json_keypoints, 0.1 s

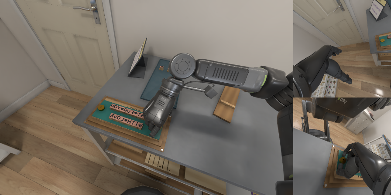R 373 -114 27, 0 0 -100, -69 72 0, 16, tips 17 26 107, 18 68 108, 7 45 70, -10 42 62, -22 41 56. L 385 334 276, 0 0 -100, -100 0 0, 96, tips 15 12 123, 21 -106 124, 4 -106 125, -13 -107 122, -28 -104 102. Base. Head -12 35. Camera 198 -17 406, 64 -17 -75, -20 -98 5
{"right": {"points": [373.0, -113.5, 147.1, 385.6, -126.6, 27.1, 361.1, -100.8, 27.0], "thumb": [17.4, 26.0, 106.8], "index": [18.1, 68.3, 108.1], "middle": [6.6, 45.0, 69.5], "ring": [-10.1, 41.8, 62.4], "little": [-21.9, 40.6, 55.8]}, "left": {"points": [385.4, 333.9, 396.2, 327.2, 333.5, 276.3, 443.2, 333.6, 276.1], "thumb": [15.0, 12.0, 123.1], "index": [21.1, -105.7, 124.2], "middle": [4.0, -106.2, 125.3], "ring": [-12.6, -106.9, 121.5], "little": [-28.1, -104.4, 102.2]}, "base": [0.0, 0.0, 0.000], "head": [-0.205, 0.613]}

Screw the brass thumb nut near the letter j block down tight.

{"right": {"points": [373.1, -113.4, 147.2, 384.8, -125.4, 27.3, 362.3, -101.7, 27.2], "thumb": [4.1, 28.1, 106.8], "index": [30.1, 64.6, 108.1], "middle": [6.6, 45.0, 69.6], "ring": [-10.2, 41.8, 62.2], "little": [-21.3, 40.7, 54.9]}, "left": {"points": [385.5, 333.9, 396.1, 327.2, 333.6, 276.3, 443.2, 333.7, 276.0]}, "base": [-0.2, -0.1, 0.000], "head": [-0.202, 0.611]}
